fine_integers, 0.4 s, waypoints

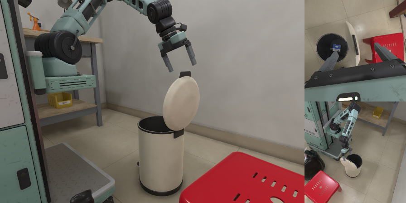R 569 -441 641, 33 -26 -91, -11 -96 24, 110. Camera -24 -794 647, 73 64 -23, 65 -76 -1
56910,-44081,64133,28376,-979,4996,10995

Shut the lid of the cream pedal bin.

57037,-44246,62933,28429,-1082,4945,7995
